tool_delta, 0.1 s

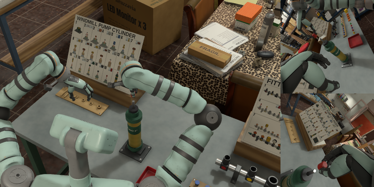R -37 852 895, 1 100 1, 9 -1 100, 10, tips 13 28 105, 20 52 106, 6 49 105. L -249 892 909, 0 100 1, -100 0 -7, 46, tips 13 -10 105, 20 -69 105, 5 -69 105. Base. Camera 1214, -1 69 72, 100 1 0

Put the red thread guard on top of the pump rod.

R504493498501500500490t502507498i499493498m500499500 L499499500500500500501t500500500i500500500m500500500 B500500500
